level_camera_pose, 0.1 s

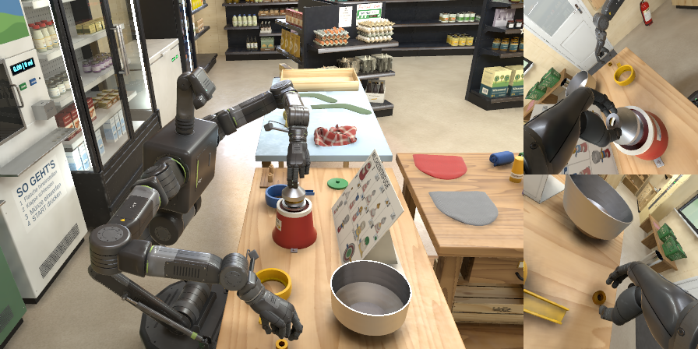R 11 866 765, 0 100 0, 97 0 -25, 44, tips 15 17 124, 24 76 126, 7 77 125, -10 40 66, -21 39 60. L 78 698 1253, 0 100 0, 8 0 100, 27, tips 16 -24 125, 24 -65 126, 7 -67 126, -10 -43 56, -22 -42 51. Base. Camera 922, -2 47 88, 100 4 0
R503716441500600500597500475044t500500500i500500500m500500500r500500500l500500500 L520674563500600500508500600027t500500500i500500500m500500500r500500500l500500500 B500500500

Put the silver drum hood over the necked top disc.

Rm500499500 L520676563500600500508500600012t500487497i499506498m500507498l501501500
